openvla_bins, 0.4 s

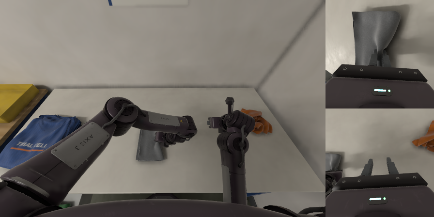R 258 72 623, -1 12 99, 100 -1 1, 40. L -33 194 738, -48 34 81, 87 32 39, 12. Base. Head 0 50. Camera 1514, 0 -64 -77

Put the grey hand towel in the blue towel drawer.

128 128 128 128 128 128 93 127 129 128 128 128 128 15 128 128 128 128 128
